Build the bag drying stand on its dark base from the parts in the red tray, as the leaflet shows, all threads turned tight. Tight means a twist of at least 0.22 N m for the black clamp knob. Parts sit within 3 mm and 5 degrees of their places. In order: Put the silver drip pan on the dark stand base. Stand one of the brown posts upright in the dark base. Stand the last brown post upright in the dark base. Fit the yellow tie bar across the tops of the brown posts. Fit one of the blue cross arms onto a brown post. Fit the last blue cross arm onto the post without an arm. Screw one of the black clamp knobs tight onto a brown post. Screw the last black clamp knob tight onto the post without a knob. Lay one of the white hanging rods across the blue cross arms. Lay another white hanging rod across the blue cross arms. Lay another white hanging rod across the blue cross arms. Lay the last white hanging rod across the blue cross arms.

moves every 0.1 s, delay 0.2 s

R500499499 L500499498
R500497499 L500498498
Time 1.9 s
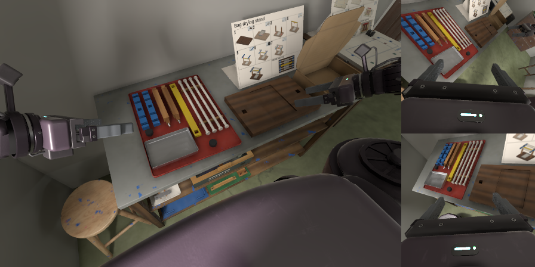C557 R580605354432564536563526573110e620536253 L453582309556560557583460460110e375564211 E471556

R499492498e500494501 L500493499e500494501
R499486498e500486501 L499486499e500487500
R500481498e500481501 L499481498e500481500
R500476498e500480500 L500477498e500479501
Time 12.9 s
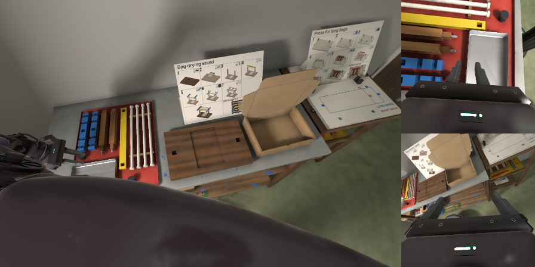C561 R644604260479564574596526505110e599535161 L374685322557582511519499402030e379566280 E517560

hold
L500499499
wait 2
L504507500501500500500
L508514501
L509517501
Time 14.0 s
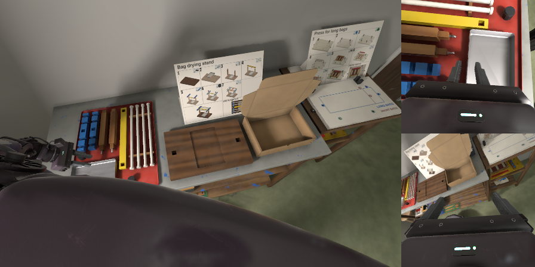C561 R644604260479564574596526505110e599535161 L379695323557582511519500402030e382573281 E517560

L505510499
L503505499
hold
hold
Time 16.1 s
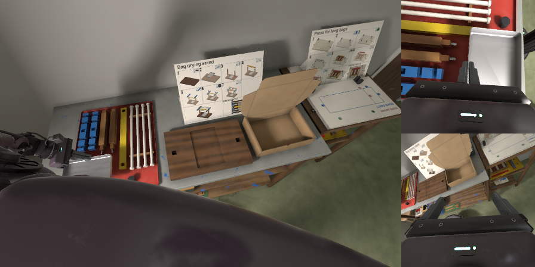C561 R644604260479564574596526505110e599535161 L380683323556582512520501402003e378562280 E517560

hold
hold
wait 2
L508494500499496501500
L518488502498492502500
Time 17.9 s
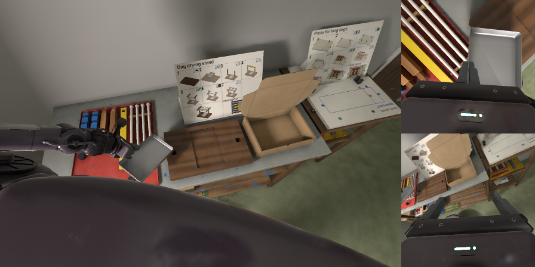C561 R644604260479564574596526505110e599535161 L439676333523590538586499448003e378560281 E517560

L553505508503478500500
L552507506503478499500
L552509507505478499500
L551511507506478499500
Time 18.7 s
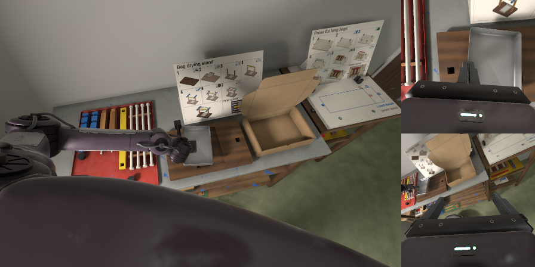C561 R644604259479564574596526505110e598535161 L486685340491584554599501516003e412599298 E517560

L506505501
hold
hold
hold
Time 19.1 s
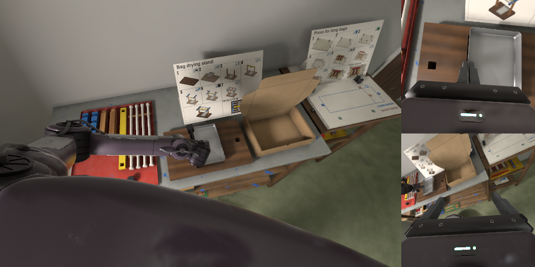C561 R644604260479564574596526505110e598535161 L491688340488582556598500522003e418602299 E517560

hold
hold
L499505499501499500500
L499509498
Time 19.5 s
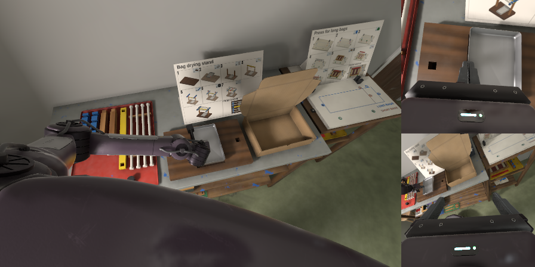C561 R644604260479564574596526505110e598535161 L491688340488582556598500522003e418602299 E517560

L499508499
L499506499
L499506499
L499505499
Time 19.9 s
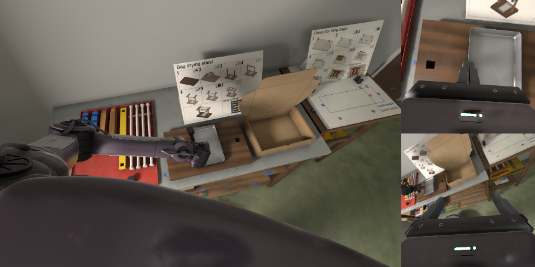C561 R644604260479564574596526505110e598535161 L491692340487582556597500523003e420602300 E517560

L499502499
L499500499
hold
hold
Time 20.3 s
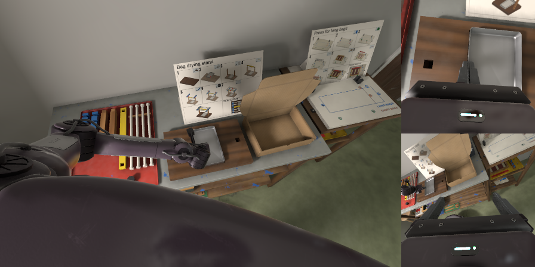C561 R644604260479564574596526505110e598535161 L491693340487582556597500523003e421602300 E517560

L499500499501500500522
hold
hold
hold
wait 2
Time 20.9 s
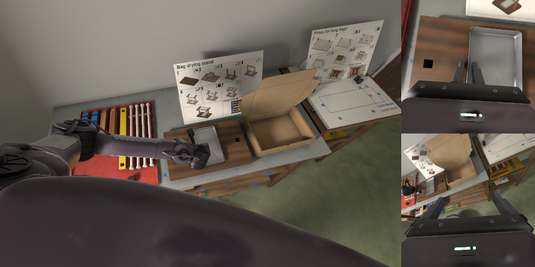C561 R644604260479564574596526505110e598535161 L491694340487582557597500522025e421602301 E517560

L499493498
L500483494
L491475492
L475471494501500500500
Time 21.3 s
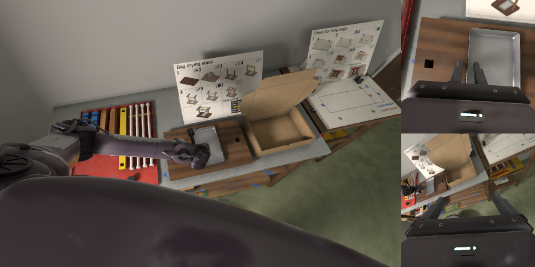C561 R644604260479564574596526505110e598535161 L491690339487581557597499522025e419602300 E517560

L458475500502500500503
L446483507503500501500
L440490510503500501500
L439493512503501500500
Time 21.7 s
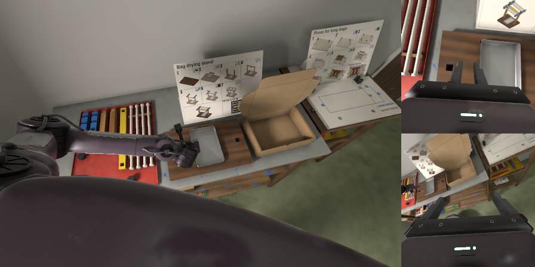C561 R644604260479564574596526505110e598535161 L475679339487580559597499522025e404591299 E517560

L439496513503501501504
L439498513
L438499514502500501500
L438501515503501500500
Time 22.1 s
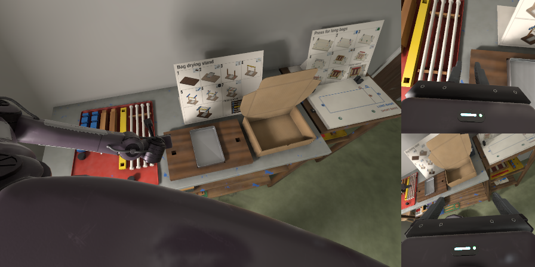C561 R644604260479564574596526505110e599535161 L448677345487577562598500521029e390574296 E517560

L439503516504501500500
L440504516503500501503
L441506517503500501500
L441508519503501501500
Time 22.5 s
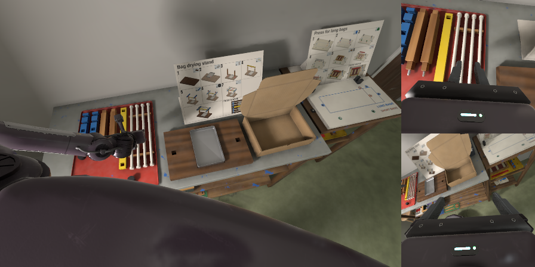C561 R644604260479564574596526505110e599535161 L421679352487574565598500521032e383565288 E517560

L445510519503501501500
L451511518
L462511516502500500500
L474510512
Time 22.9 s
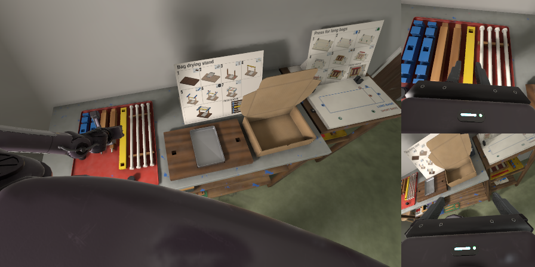C561 R644604260479564574596526505110e599535161 L394684362487571569598500519032e382565286 E517560

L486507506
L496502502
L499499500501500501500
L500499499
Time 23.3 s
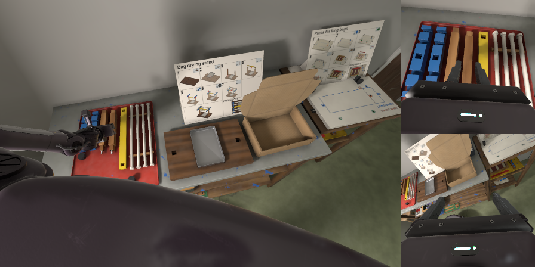C561 R644604260479564574596526505110e599535161 L389686365487571569598500519032e383568287 E517560

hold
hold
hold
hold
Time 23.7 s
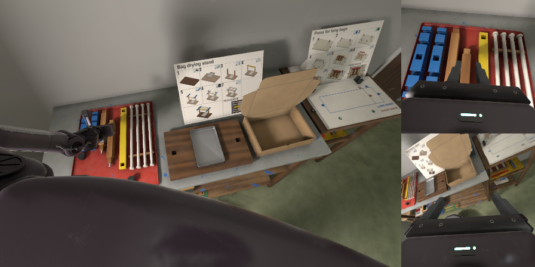C561 R644604260479564574596526505110e599535161 L389686365486570570598500519032e383568288 E517560

L502499487
L503498474
L504496459
L507496450
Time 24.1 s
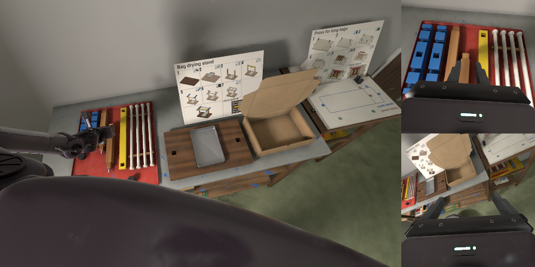C561 R644604260479564574596526505110e599535161 L390686359486570570598500519032e382566285 E517560

L507497447
L507499451499500499500
L505502464
L503505477500500500500
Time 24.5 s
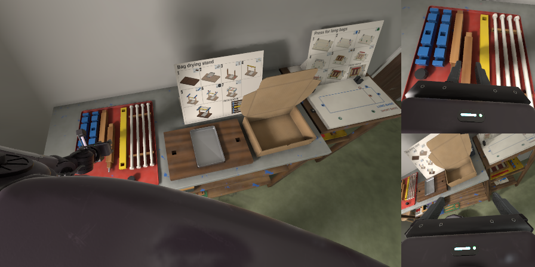C561 R644604260479564574596526505110e599535161 L393685337487571569598500519032e379563281 E517560

L502504488
hold
hold
hold
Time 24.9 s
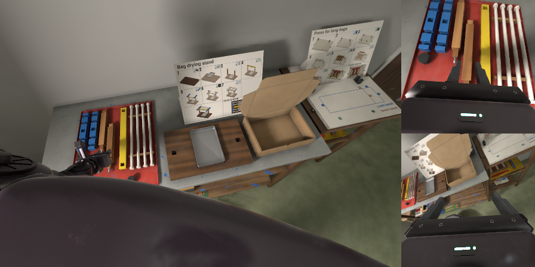C561 R644604260479564574596526505110e599535161 L394686331487571569598500519032e379564281 E517560

L498507505
L497515510
L498518511e509516511
L498517511
L497514510
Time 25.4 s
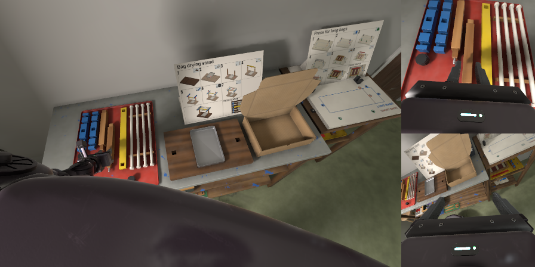C561 R644604260479564574596526505110e599535161 L393691334487571569598500519032e381569284 E517560

L497512507
L498510506
L499510505
L499506503
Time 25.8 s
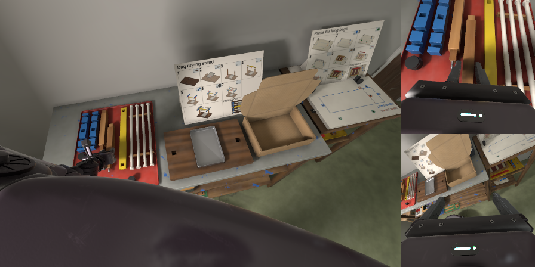C561 R644604260479564574596526505110e599535161 L393698339487571569598500519032e384574286 E517560

hold
hold
L499499499501500500469
hold
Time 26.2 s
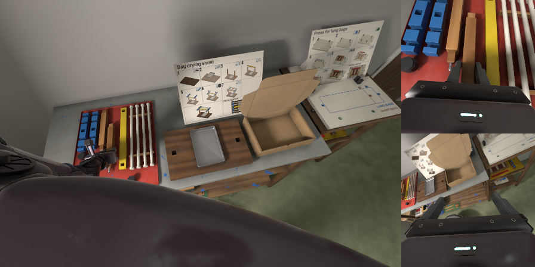C561 R644604260479564574596526505110e599535161 L392699340487571569598500519032e385575286 E517560

hold
hold
hold
hold
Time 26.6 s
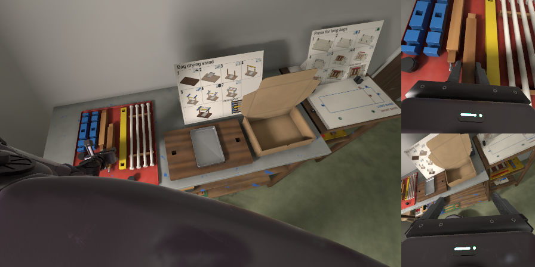C561 R644604260479564574596526505110e599535161 L392699340487570570598500519026e385576286 E517560

L500498499
L500491499
L499481500
L499474500
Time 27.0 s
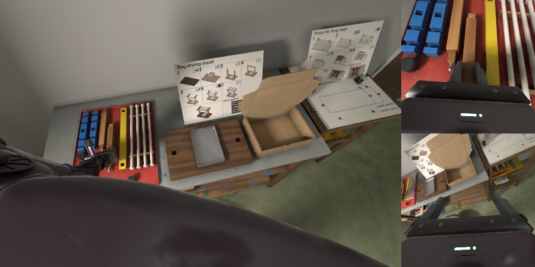C561 R644604260479564574596526505110e599535161 L393698340487571570598500519026e384574286 E517560

L500471499500500500500
L500475499
L500482499
L500490500
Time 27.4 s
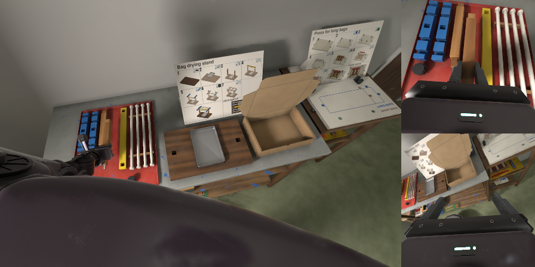C561 R644604260479564574596526505110e599535161 L392687340486571569598500519026e380564282 E517560

hold
hold
hold
hold
